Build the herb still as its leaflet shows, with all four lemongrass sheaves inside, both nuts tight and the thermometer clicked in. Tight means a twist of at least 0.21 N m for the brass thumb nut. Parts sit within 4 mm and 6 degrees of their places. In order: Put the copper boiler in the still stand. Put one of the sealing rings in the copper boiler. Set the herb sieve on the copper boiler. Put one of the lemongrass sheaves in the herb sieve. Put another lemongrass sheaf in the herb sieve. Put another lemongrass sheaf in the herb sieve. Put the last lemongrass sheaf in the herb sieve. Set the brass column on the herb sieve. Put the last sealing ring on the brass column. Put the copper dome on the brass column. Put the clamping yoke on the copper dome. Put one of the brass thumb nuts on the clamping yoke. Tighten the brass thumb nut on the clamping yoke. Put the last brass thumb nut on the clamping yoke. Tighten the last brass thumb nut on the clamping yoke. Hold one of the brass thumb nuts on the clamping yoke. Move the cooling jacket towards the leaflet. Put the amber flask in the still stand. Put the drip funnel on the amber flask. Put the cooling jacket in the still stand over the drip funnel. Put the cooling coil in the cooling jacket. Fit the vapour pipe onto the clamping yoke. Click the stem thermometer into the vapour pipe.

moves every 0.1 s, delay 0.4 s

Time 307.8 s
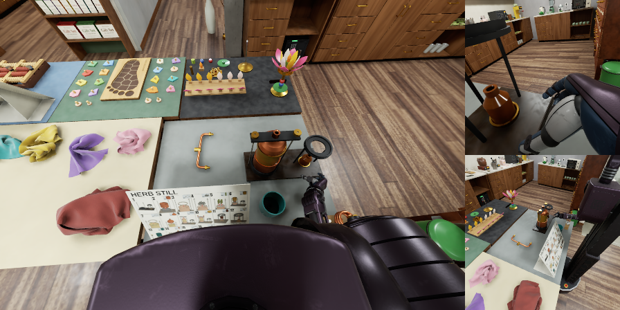C562 R593675314489565576599501514047t512498605i513579606m505537562r491534555l482533550e560620221

R475466478512486506500t500497499i500503499m500500501r500500501l500500501
R476465478512486505500m500500501
R476466478512486505500m500500501
R475466478512486506500
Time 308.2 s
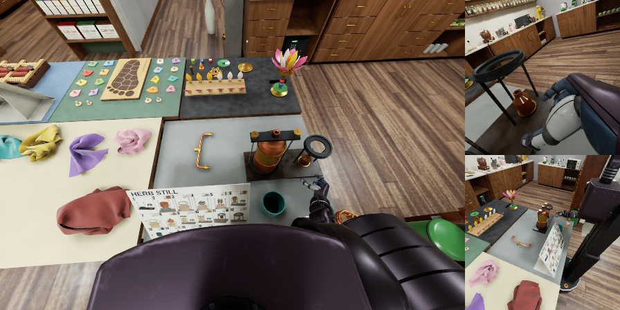C562 R583660305469550581594505533039t513504605i513574606m505536562r491534555l482533550e561612204

R476466479512487506500e487485479
R475466479512487505500e486486481
R475467479512486505500e488486483
R480472483510488505500
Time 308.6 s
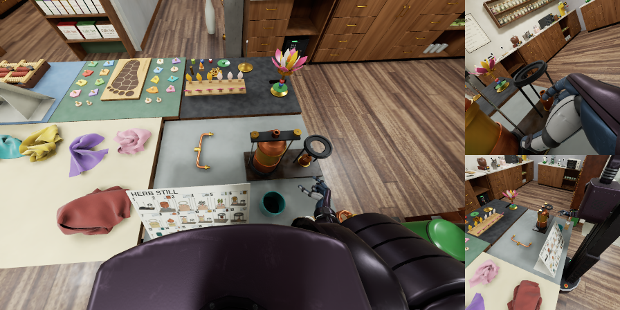C562 R571644294448532579584504554043t512501604i513577605m505537562r491534556l482533550e558603189

R489485491
R496496498502498501500
hold
hold
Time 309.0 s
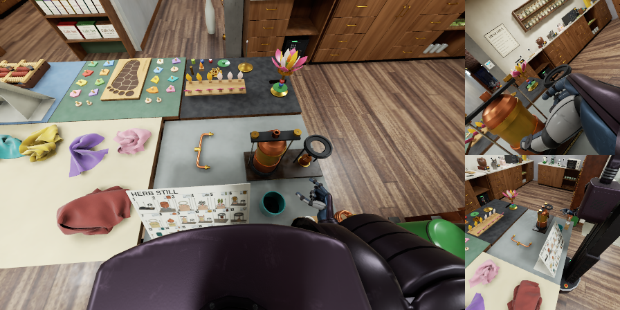C562 R562630286433516572573501568044t512501604i513577605m505537562r491534556l482533551e554597182

hold
hold
hold
R499500502
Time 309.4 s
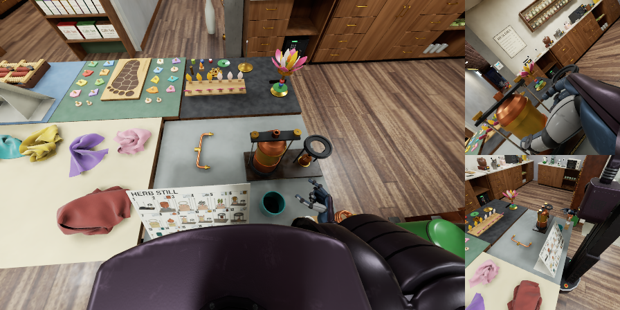C562 R561629285431514571572500569044t512501604i513577605m505537562r491534556l482533551e553596181

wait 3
B498500496
B490499484
R499500500 B479498466
B469497449
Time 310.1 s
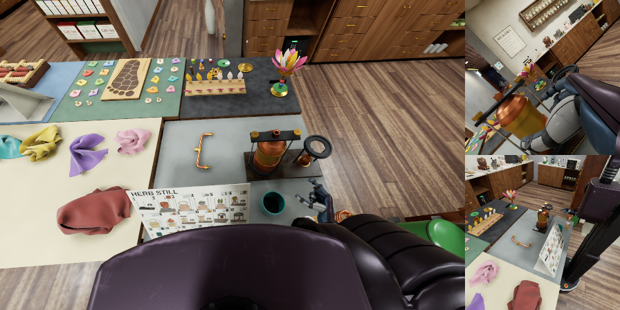C562 R561629285431514571572500569044t512501604i513577605m505537562r491534556l482533551e554597182

B464497439
B462497437
B466497442
B473498454
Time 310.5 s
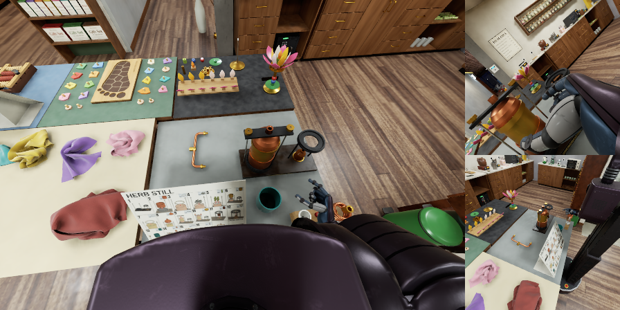C562 R561629284431514571572500569044t512501604i513577605m505537562r491534556l482533551e554596182

B484499472
hold
hold
hold
